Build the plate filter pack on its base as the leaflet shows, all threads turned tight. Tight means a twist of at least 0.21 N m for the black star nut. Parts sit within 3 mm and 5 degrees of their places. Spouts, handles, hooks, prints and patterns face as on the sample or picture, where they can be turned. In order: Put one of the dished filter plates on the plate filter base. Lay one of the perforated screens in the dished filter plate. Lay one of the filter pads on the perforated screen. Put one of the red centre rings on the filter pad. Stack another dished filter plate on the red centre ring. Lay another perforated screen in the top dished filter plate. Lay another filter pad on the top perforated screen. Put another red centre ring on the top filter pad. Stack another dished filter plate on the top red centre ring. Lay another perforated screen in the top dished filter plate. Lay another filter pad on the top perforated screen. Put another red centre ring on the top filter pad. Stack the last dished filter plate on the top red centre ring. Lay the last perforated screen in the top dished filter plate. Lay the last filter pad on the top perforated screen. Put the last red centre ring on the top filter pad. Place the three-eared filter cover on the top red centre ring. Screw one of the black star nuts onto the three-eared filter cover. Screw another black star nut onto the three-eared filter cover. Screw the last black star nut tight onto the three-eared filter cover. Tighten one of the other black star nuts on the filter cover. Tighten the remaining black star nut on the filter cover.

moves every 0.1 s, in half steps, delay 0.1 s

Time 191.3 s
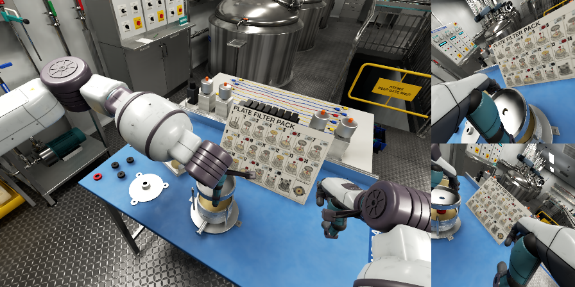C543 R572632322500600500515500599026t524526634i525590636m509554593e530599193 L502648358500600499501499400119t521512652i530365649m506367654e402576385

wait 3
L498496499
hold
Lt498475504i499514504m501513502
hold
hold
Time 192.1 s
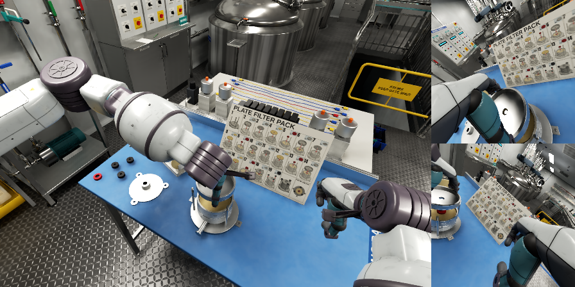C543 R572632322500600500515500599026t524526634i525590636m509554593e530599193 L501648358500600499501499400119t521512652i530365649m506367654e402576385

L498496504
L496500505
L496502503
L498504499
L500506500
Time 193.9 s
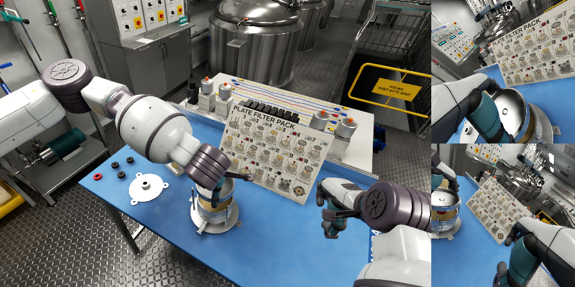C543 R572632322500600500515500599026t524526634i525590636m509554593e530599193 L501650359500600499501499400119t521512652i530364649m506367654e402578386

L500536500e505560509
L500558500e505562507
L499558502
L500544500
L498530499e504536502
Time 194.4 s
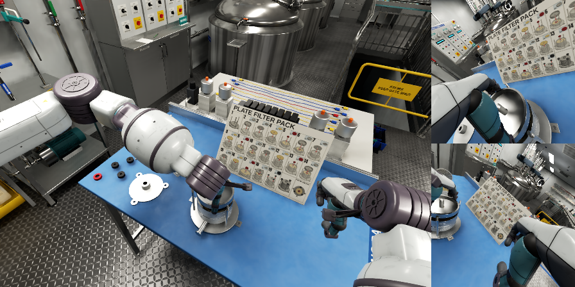C543 R572632322500600500515500599026t524526634i525590636m509554593e530599193 L501662359499600499501499400119t521512652i530365650m506368654e403588387

L500510500
hold
hold
L498498499500500500500
hold
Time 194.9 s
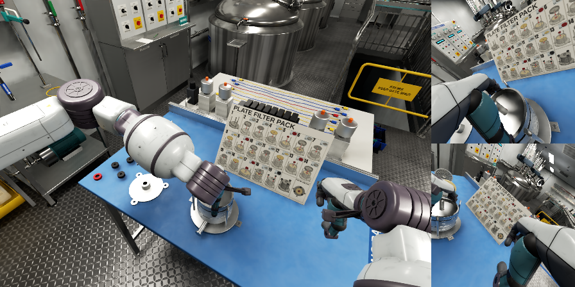C543 R572632322500600500515500599026t524526634i525590636m509554593e530599193 L501665359500600500501500400119t521512652i530365650m506368654e403593388

L500500500t499487503i500507502m501506501
L500498500t499500500i500501500m500501500
L499496502t500501500i500499500m500499500
L500492500i500499499
L500488500t500499500i500499499m500499499
L500482500t500499501i500499499m500499499
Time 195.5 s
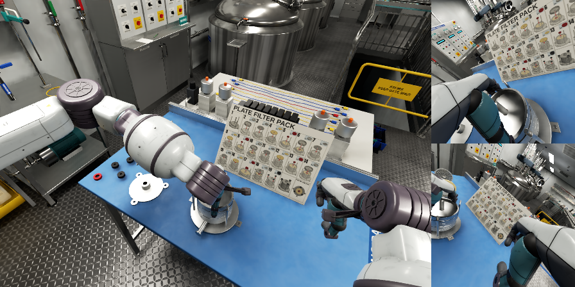C543 R572632322500600500515500599026t524526634i525590636m509554593e530599193 L501664359500600500501500400119t521515651i530363649m506366654e403593388

L500484500t500504499i500495496m500495496
Lt500510496i500490494m500493495
Lt500512493i500487491m500491493
Lt500511493i500489492m500493495
Lt499506495i500494495m500496497
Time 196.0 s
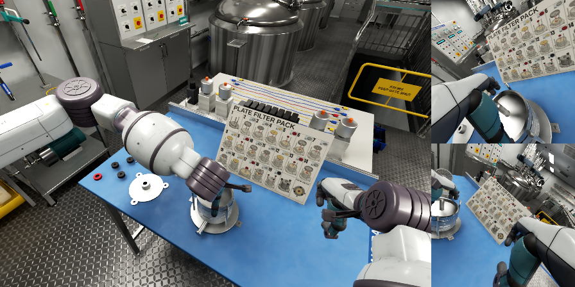C543 R572632322500600500515500599026t524526634i525590636m509554593e530599193 L501661359500600500501500400119t521523648i530354642m506359648e403592388

L498496499t499496502i500502502m500502502
L498480499t500488507i500507506m500507505
L499460502i500510509m500510507
L494430508500498500500t501492504i500511508m500511506e489462504
L483414521500494500500t501493502i500512507m500511504e480452508
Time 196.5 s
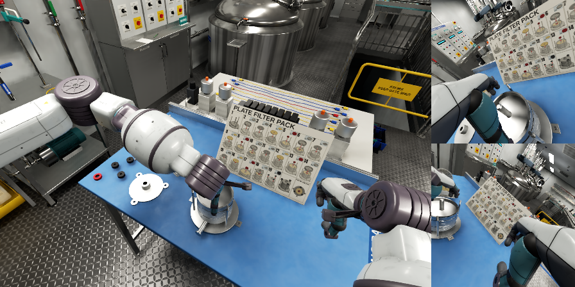C543 R572632322500600500515500599026t524526634i525590636m509554593e530599193 L501658359500600500501500400119t521519650i530354644m506362650e402590388

L462426551500486500500t500492503i500512507m500511502e460454523
L441460580500478500500t500490502i500511506m500511501e438438532
Re500498500 L427488600500476500500t500491501i500511504m500510500e427406527
L423498603500474500500t500491500i500511502m500510500e425402522
L423508600499474502500t500491500i500510500m500510500e427446527
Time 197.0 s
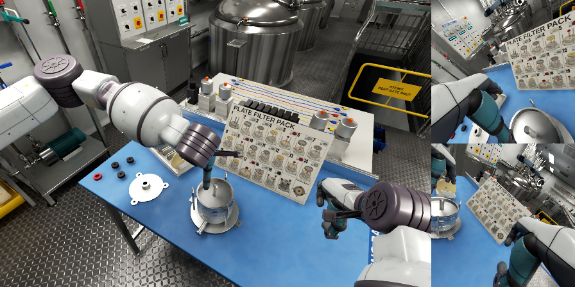C543 R572632322500600500515500599026t524526634i525590636m509554593e529598193 L490644373500600500513500401111t521507653i530372654m506379654e391574393

L425510599499474502500i500509499m500511500e428484534
L427514600499476502500i500510500m500511500e429504537
L426518602500474500500t500499498i500510500m500511500e432514536
L426520602500474500500t500495499i500511500m500511500e432504529
L427518600502474501500t500492500i500511500m500511500e438478517
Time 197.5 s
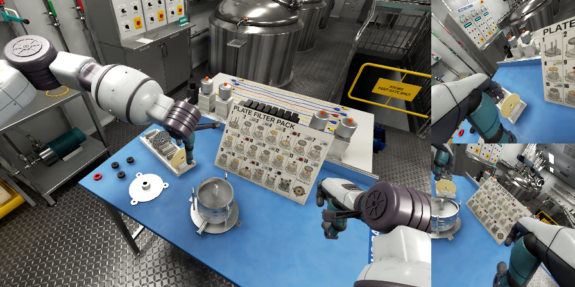C543 R572632322500600500515500599026t524526634i525590636m509554593e530599193 L471647398500600499535499406084t521498653i530389655m506396654e373569401

L426518598502476501500t500490500i500511500m500511500e439480515
L427518596502476501500t500489500i500511500m500511500e440496518
L425520599500476500500t500489500i500511500m500511500e440516522
L427518600500474500500t500489500i500511500m500511500e444516519
L428518598500476500500t500489500i500511500m500505500e447516517
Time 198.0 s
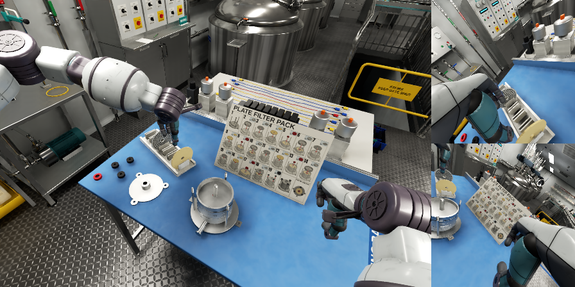C543 R572632321500600500515500599026t524526634i525590636m509554593e529599193 L453652423500600500554500416053t521483653i530407654m506413654e357568406

L432512589502478501500t500490500i500511500m500505500e454512513
L447508568502482501500t500490500i500505500e464510509
L467502546502488501500t500489500i500505500
L485502522t500498500m500502500
L494502508t501491498i500509498m500504499
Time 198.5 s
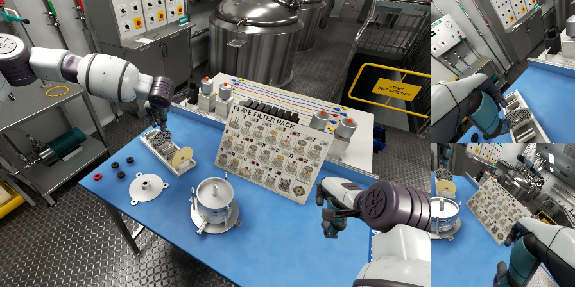C543 R571632322500600500515500599026t524526634i525590636m509554593e530599193 L438655442500600500568499427026t521468653i530420655m506421654e347571409

Lt500499500i500501500m499500500
L500500500500498500500m500499500
Lt500494499i500502499m500501499
L500500500500500500500t500500501i500498500m500499500
Lt500499500
